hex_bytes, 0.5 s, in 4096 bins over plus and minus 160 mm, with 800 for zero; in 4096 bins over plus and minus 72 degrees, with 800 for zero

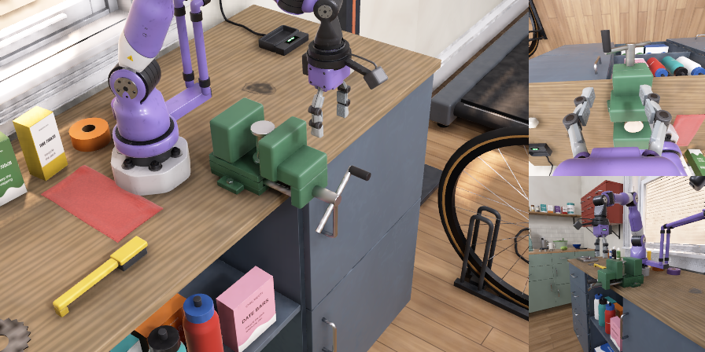R 72 660 987, 1 100 0, -63 1 -77, 60. Camera 1697, -4 61 79, 100 6 0

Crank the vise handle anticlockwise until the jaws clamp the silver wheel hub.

ACC750BC083678D7F6442
